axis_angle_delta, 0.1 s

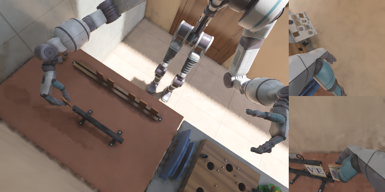R 822 -425 134, 7 67 -74, 100 -7 3, 3, tips 22 44 153, 29 67 155, 5 67 155. L 583 365 433, 58 -81 -7, -79 -59 16, 119, tips 21 13 152, 30 -130 154, 6 -130 154. Base. Camera 911 -36 977, -38 -5 -92, -48 86 15

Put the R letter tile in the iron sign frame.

right position: 0.2 2.0 0.1; rotation: 0.69 -0.70 -0.17 0.4; gripper: 0.0; thumb: 0.2 2.0 -0.7; index: 0.0 -1.4 -0.5; middle: 0.1 -0.8 -0.4
left position: 0.0 0.0 0.1; rotation: 0.06 -0.97 -0.23 0.1
base: 0.0 0.0 0.0
